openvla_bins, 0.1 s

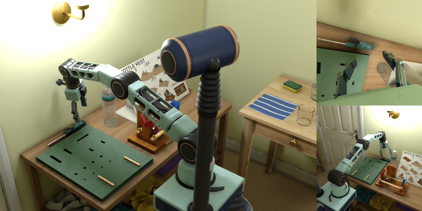R -376 29 1971, 5 68 73, 17 -72 67, 95. Base. Camera 1964, 0 -85 -53

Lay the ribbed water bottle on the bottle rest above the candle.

132 126 124 132 125 112 175 128 128 128
